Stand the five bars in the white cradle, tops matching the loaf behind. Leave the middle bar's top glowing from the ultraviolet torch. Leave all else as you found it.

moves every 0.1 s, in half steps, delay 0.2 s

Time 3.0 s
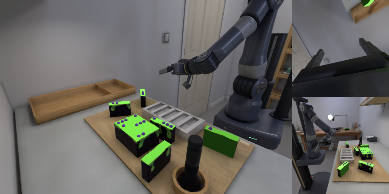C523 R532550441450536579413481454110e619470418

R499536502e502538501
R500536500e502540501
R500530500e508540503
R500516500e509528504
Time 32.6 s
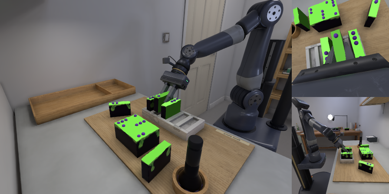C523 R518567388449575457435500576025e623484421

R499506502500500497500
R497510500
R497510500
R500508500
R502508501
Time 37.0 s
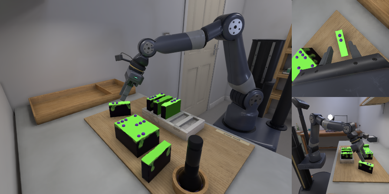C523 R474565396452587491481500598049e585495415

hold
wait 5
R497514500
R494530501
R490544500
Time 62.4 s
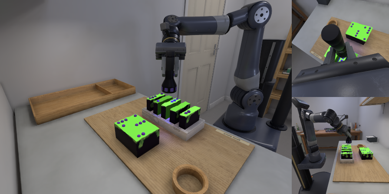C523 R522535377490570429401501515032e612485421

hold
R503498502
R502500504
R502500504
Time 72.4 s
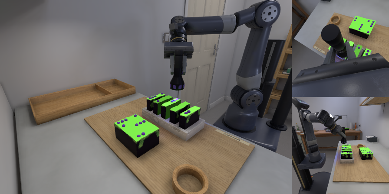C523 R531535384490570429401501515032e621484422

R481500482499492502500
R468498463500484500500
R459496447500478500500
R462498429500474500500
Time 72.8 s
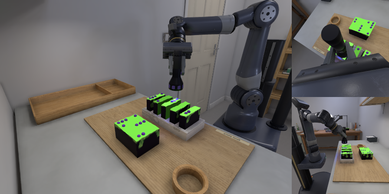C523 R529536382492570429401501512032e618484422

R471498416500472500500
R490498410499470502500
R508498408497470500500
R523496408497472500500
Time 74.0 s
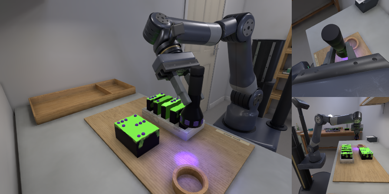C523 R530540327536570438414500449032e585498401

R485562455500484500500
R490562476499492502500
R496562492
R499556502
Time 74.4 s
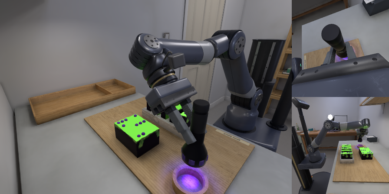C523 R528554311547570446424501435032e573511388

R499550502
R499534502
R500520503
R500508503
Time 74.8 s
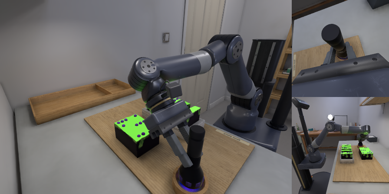C523 R527567310547570446424500435032e571514386

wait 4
R502496501
hold
R503496502
hold
R500496503
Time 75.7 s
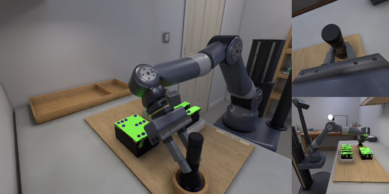C523 R527570310547570446424500435032e571514386

hold
R500500503
R502506501
R502508501
R502508501
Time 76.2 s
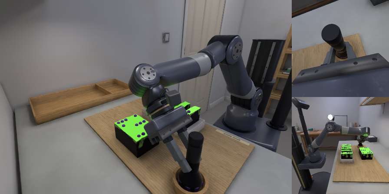C523 R527570310547570446424500435032e571514386

R500506503
hold
R502498501
hold
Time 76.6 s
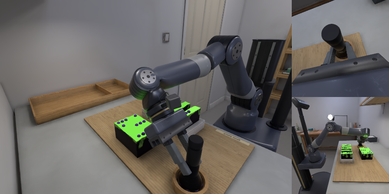C523 R527572310547570446424500435032e571514386

hold
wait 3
R502498501501500498510
R499498502501500498508
hold
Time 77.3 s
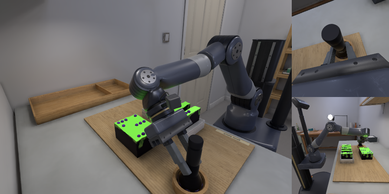C523 R527572310547570446424500435032e571514386

hold
R503498502500500500488
hold
hold
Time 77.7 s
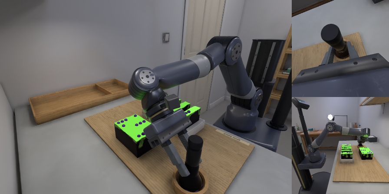C523 R527572310547570446424501435040e570515386

hold
R502498501499500502495
hold
hold
R502498501500500500524
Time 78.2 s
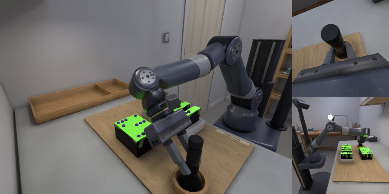C523 R527572310547570446424501435032e571514386

hold
hold
hold
R500498503498500499516
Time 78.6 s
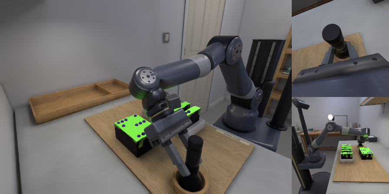C523 R527572310547570446424501435045e571514386

R498494506
R492486511499500502500
R484470523
R476456534500500500540
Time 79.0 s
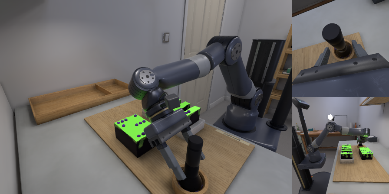C523 R527572311547569446424501435070e570515386

R472446539500518500500
R474442540500546500500
R487438542500566500500
R500442542500576500500
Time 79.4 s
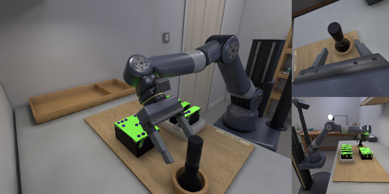C523 R522564317544570443421500439088e570512390

R523444540500580500500
R546444542500582500500
R572448543500576500500
R592452543500570500500
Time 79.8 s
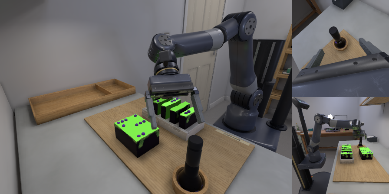C523 R522551325508570429401500490110e592493404

R586464534501554498500
R564476523501536498500
R534490511500518500500
R512496504
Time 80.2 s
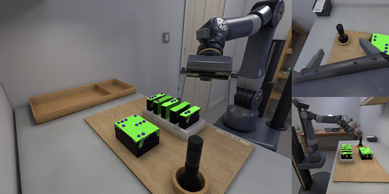C523 R539541334471569434408500540110e625484419

hold
hold
hold
hold
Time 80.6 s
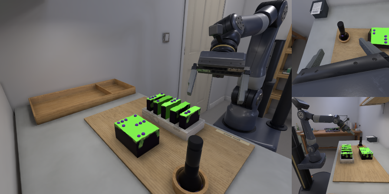C523 R544539335466569437412500547110e631484423

hold
R499500502501500498500
hold
R500500500
R500500500
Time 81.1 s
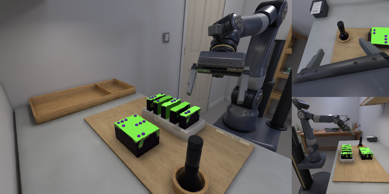C523 R544539335466570437412500547110e630484423

hold
hold
hold
hold
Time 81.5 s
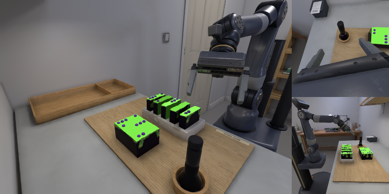C523 R544539335466570437412500547110e630484423

hold
hold
hold
hold
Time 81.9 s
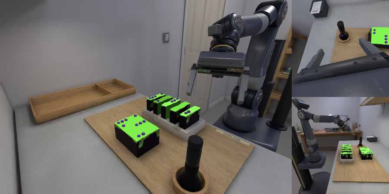C523 R544539335466570437412500547110e630484423

done
